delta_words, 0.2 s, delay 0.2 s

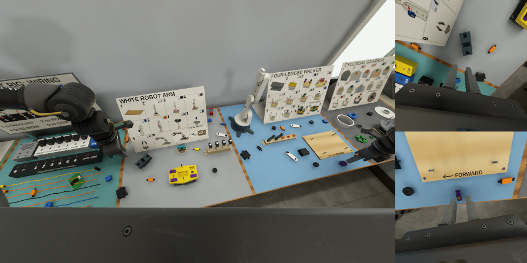R 766 615 260, 0 100 0, 95 0 32, 22. L -325 527 256, 0 100 0, 46 0 -89, 19. Base. Head 0 55. Camera 1474, 0 82 57, 100 0 0

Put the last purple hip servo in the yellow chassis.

R left 5 down 10 near 2 ccw 1 L right 0 B500500500
